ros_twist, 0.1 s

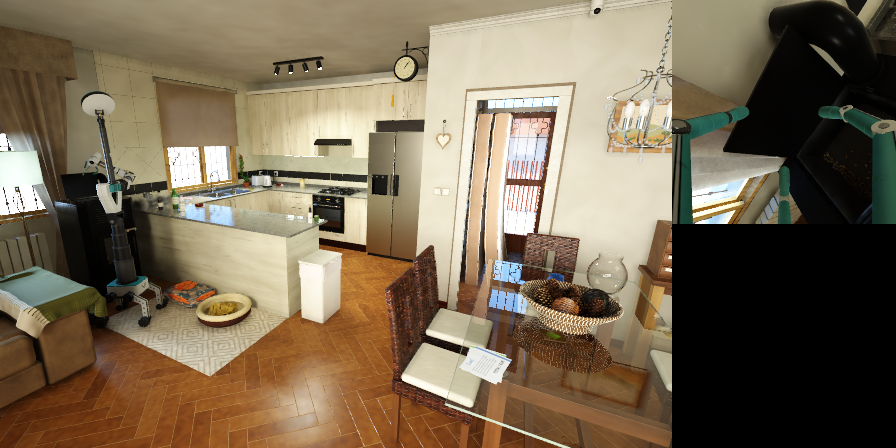R 653 -661 1407, 69 -41 -59, -51 30 -81, 106, tips 0 -60 199, 51 30 199, -51 30 199. Base. Camera -1943 3126 1762, -4 -97 -25, -100 4 0

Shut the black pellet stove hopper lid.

twist: {linear: {x: 0.175, y: -0.087, z: -0.046}, angular: {x: 0.00, y: 0.00, z: 0.00}}
gripper: {position: 0.106}
thumb: {thumb_x: 0.000, thumb_y: 0.000, thumb_z: 0.000}
index: {index_x: 0.000, index_y: 0.000, index_z: 0.000}
middle: {middle_x: 0.000, middle_y: 0.000, middle_z: 0.000}
cmd_vel: {linear: {x: 0.000, y: 0.000}, angular: {z: 0.00}}
